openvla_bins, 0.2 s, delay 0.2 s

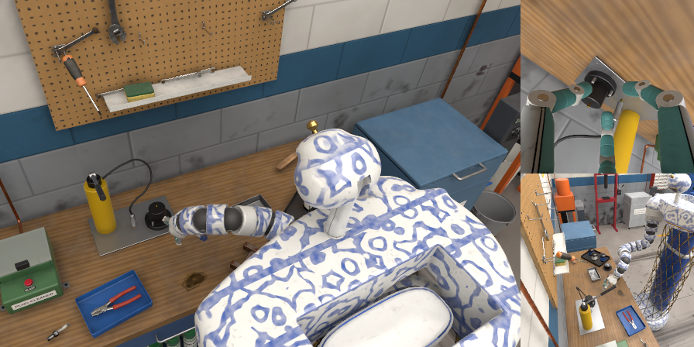R -311 205 1669, -30 21 93, -81 46 -37, 46, tips 0 -31 147, 27 15 147, -27 15 146. Camera 1487, 8 -70 -71

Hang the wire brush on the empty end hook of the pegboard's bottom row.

152 109 148 126 139 172 82 128 128 128 128 128 128 128 128 128
